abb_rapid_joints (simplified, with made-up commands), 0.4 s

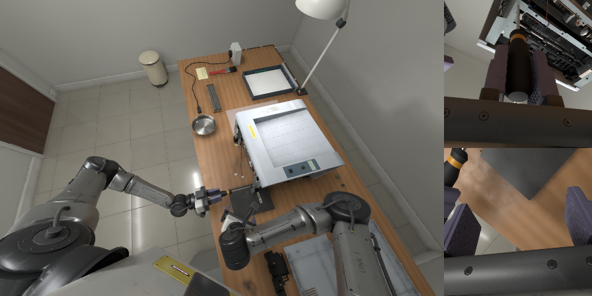R joints 60 14 -119 139 24 -110 130, 233 -42 195, 47 -1 -88, -2 -100 0, 94. L joints 25 47 -100 112 -100 -44 153, 279 72 134, 62 -78 0, 71 57 -42, 24. Torso joints 460. Base. Head 24 66. Camera 214 24 826, 37 17 -91, 41 -91 0
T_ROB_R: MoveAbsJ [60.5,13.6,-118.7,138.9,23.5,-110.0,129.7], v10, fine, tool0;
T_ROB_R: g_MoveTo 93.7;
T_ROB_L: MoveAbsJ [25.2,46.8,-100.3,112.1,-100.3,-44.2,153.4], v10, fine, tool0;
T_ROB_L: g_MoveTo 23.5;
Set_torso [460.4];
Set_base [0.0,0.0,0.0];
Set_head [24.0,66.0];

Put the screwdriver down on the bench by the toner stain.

T_ROB_L: MoveAbsJ [22.1,47.7,-97.4,112.4,-102.6,-43.0,121.5], v40, fine, tool0;
T_ROB_L: g_MoveTo 0.3;
Set_base [0.1,-0.1,0.0];
Set_head [23.9,66.0];
